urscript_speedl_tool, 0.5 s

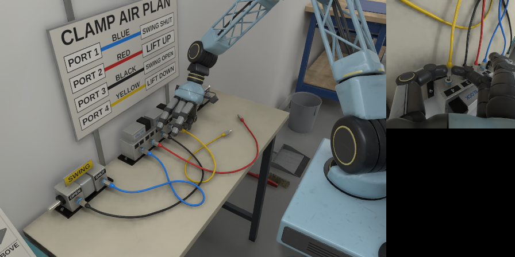R -44 682 942, -28 82 -49, -42 -57 -71, 6, tips 0 -18 158, 30 95 176, 0 11 161, -30 95 176. Camera 726, 0 58 81, 100 0 0

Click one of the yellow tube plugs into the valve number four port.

speedl(in_tool([-0.018, 0.000, 0.005, 0.00, 0.00, 0.00]), a=5)
rq_move(255)
set_thumb([0.000, 0.000, 0.000])
set_index([0.000, 0.000, 0.000])
set_middle([0.000, 0.000, 0.000])
set_ring([0.000, 0.000, 0.000])
